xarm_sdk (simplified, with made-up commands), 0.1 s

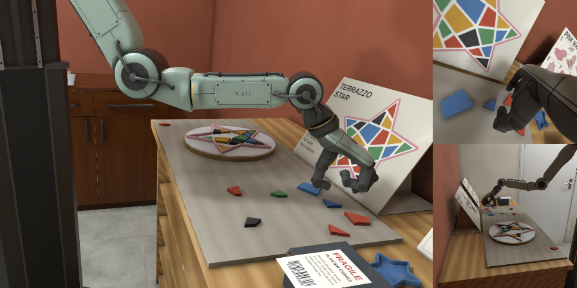R 646 377 58, -1 0 -100, 83 55 -1, 29, tips 22 23 129, 22 89 130, 8 53 90, -13 49 79. Base. Camera 854 -369 409, -58 74 -34, 77 63 7
arm.set_servo_cartesian([645.8, 376.8, 57.8, -179.7, -0.1, 123.4])
arm.set_gripper_position(210)
arm.move_thumb(22.1, 23.2, 128.9)
arm.move_index(21.9, 89.1, 130.0)
arm.move_middle(8.1, 52.6, 89.8)
arm.move_ring(-13.4, 48.7, 79.3)
base.move(0.0, 0.0, 0.0)

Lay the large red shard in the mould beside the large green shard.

arm.set_servo_cartesian([686.1, 355.0, 48.6, -179.7, -0.1, 125.4])
arm.set_gripper_position(209)
arm.move_thumb(22.1, 23.2, 129.2)
arm.move_index(22.1, 88.6, 129.9)
arm.move_middle(8.1, 52.6, 89.9)
arm.move_ring(-13.3, 48.7, 79.4)
